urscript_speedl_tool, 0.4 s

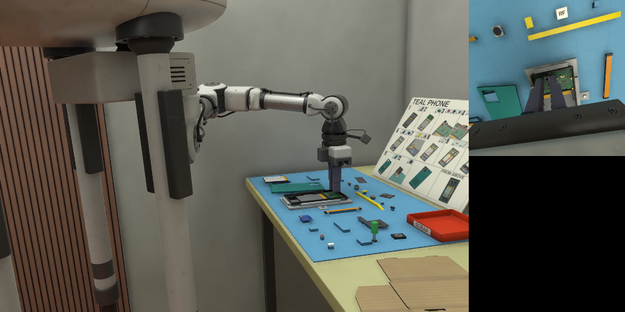R 264 311 1000, 0 100 0, 16 0 -99, 12. Base. Camera 346, -1 20 98, 100 6 0

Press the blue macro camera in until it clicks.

speedl(in_tool([0.003, -0.003, -0.001, 0.00, 0.00, 0.00]), a=5)
rq_move(255)
set_base([0.000, 0.000, 0.000])
